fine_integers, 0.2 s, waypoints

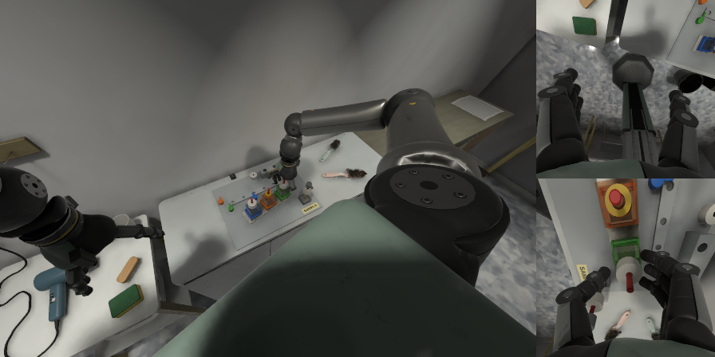R 440 -406 116, 4 1 -100, 99 -11 4, 49, tips 0 -32 144, 23 29 146, 0 35 147, -23 27 146. L 391 124 381, 0 0 -100, 0 -100 0, 126, tips 0 76 145, 23 -74 147, 0 -74 147, -23 -74 147. Base. Head -39 53. Camera 112 -48 801, 46 -38 -80, -63 -78 0
44047,-40556,11648,23271,20757,544,4906,0,-3174,14442,2303,2912,14595,0,3502,14674,-2303,2707,14579,39136,12360,38081,-31406,-19,38,12610,0,7575,14486,2303,-7409,14653,0,-7409,14653,-2303,-7409,14653,0,0,0,-6796,9264

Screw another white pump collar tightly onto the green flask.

44067,-40733,11681,17433,25996,758,4654,0,-3221,14507,2303,2925,14549,0,3254,14617,-2303,3039,14630,39147,12363,38072,-31416,-20,23,12610,0,7576,14485,2303,-7410,14652,0,-7410,14652,-2303,-7410,14652,-12,-19,-1,-6789,9264
